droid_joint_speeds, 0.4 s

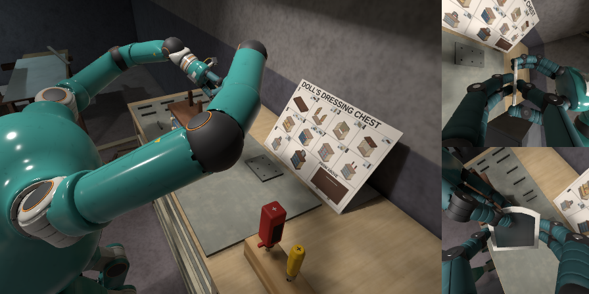R joints 143 59 -94 83 135 -64 76, 567 -6 286, 10 56 -82, 90 -41 -17, 77, tips 0 -49 145, 12 45 147, -12 46 147. L joints 108 72 -54 110 -82 44 -14, 566 22 299, 42 -77 -48, -9 -56 82, 1, tips 0 8 145, 12 -10 146, -12 -10 146. Torso joints 377. Base. Camera 199 -667 689, 36 71 -60, 89 -45 0

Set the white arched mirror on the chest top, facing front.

[0.00, 0.00, 0.00, 0.00, 0.00, 0.00, 0.00, 0.35, 0.000, -0.038, 0.001, 0.000, 0.032, 0.000, 0.000, 0.031, 0.002, 0.00, 0.00, 0.00, 0.00, 0.00, 0.00, 0.00, 1.00, 0.000, -0.010, -0.005, 0.000, 0.009, -0.005, 0.000, 0.009, -0.006, 0.000, 0.000, 0.000, 0.000]
